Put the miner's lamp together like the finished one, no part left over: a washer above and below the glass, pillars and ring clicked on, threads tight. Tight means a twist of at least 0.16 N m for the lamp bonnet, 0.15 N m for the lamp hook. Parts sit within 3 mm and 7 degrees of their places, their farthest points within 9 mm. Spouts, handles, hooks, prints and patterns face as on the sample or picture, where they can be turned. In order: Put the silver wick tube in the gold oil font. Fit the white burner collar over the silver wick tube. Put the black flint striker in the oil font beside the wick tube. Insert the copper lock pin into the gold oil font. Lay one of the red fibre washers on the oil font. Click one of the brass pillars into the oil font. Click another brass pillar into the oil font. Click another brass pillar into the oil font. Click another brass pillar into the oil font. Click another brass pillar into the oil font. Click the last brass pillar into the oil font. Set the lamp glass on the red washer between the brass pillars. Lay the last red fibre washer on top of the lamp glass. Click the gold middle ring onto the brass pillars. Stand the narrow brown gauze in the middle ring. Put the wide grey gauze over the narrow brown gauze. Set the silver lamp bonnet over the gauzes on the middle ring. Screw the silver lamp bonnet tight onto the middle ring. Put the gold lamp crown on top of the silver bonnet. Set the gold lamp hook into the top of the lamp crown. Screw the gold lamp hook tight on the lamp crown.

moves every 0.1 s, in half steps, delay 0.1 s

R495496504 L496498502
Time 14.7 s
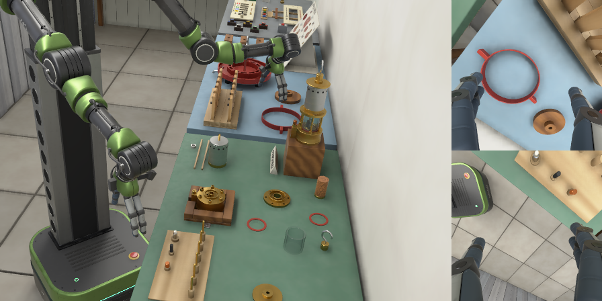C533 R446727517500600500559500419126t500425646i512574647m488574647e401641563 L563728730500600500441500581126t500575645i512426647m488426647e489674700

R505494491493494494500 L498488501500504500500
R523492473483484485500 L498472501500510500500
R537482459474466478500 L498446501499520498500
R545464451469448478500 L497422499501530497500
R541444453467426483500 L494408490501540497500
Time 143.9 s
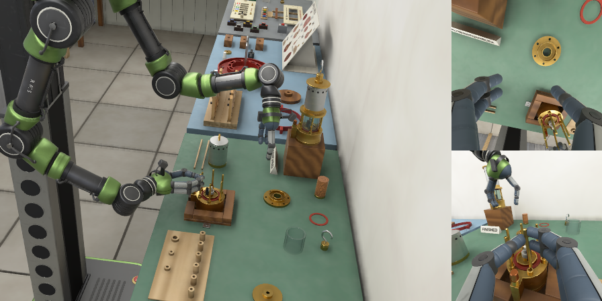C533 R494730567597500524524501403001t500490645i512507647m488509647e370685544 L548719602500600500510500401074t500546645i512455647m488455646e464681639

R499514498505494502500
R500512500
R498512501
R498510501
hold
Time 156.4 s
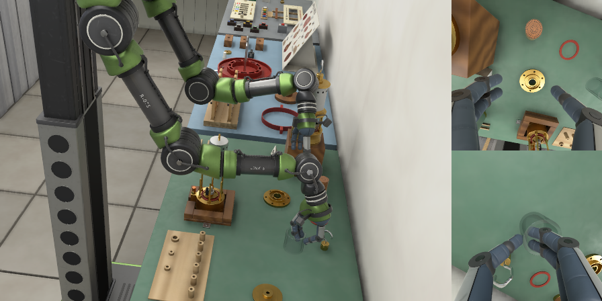C533 R573747527486598511424483562005t500487645i512509647m488509647e480682533 L575719597500600500510500401074t500546645i512455647m488455646e491682634

R498496501i500487495m500489495
R498480501i500487494m500488494
R496462502502498499500t500515493
R493434505502492499500t500516493i500486494
R484416509501486502500
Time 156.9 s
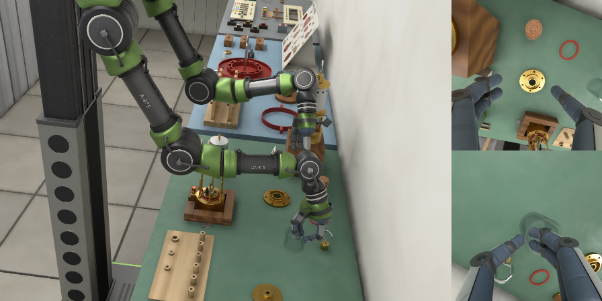C533 R573744527487598511423483562004t500489645i512509647m488509646e480683533 L575719597500600500510500401074t500546645i512455647m488455646e491682634

R461410527501482502500t500518492i500484493m500486494
R435418546501480502500t500520490i500482492m500484493
R413430562501478502500
R403440568501478502500
R399446570502478504500
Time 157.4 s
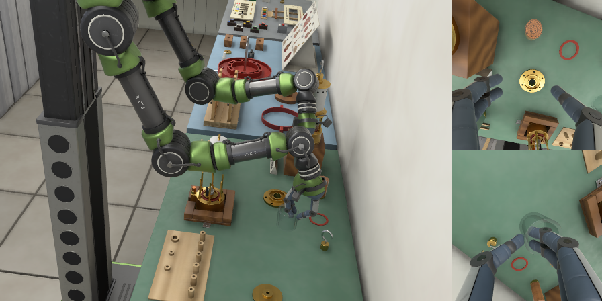C533 R564728533485598509416482552003t500489645i512509647m488510646e472686535 L575719597500600500510500401074t500546645i512455647m488455646e491682634

R399450570502480504500
R400450572502480504500
R400450572502480504500
R400450572502480504500
R400450572502480504500
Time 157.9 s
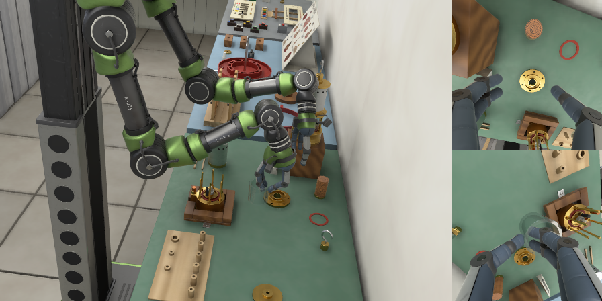C533 R540716550482598507409481537003t500489645i512509647m488509646e454691538 L575719597500600500510500401074t500546645i512455647m488455646e491682634

R400450572502478504500
R400452572502478504500
R398454572502478504500
R401464569502478504500
R423498554502480504500
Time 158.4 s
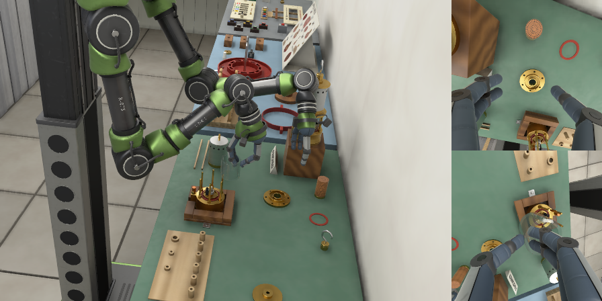C533 R521706564480598505405480523003t500489645i512509647m488510646e446693538 L575719597500600500510500401074t500546645i512455647m488455646e491681634

R450536536502482504500
R475554517501486502500
R490548506501490502500
R494530502
hold
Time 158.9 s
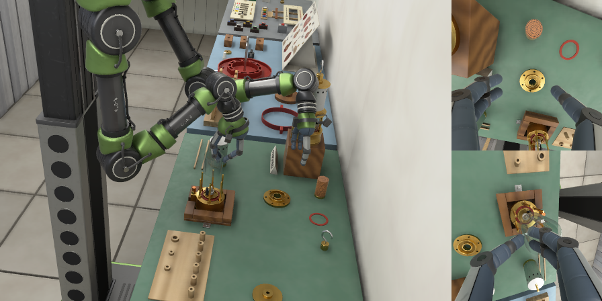C533 R510712571478598502403478510003t500489645i512509647m488510646e438693535 L575719597500600500510500401074t500546645i512455647m488455646e491681634

Rt500519491i500482491m500484492
hold
R498498501
hold
R499504498497500499500
R498514496495500498500
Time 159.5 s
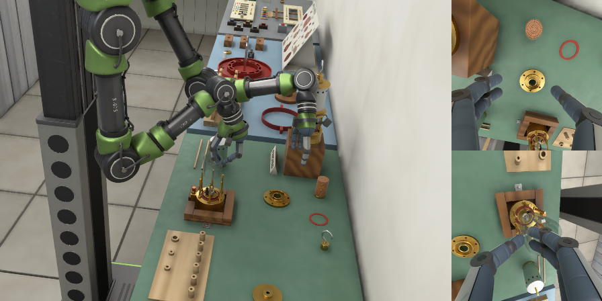C533 R510713571478598502403478510003t500489645i512509647m488509646e437693535 L575719597500600500510500401074t500546645i512455647m488455646e491681634

R498552496
R497586499
R497592499
R497572499
R497538499
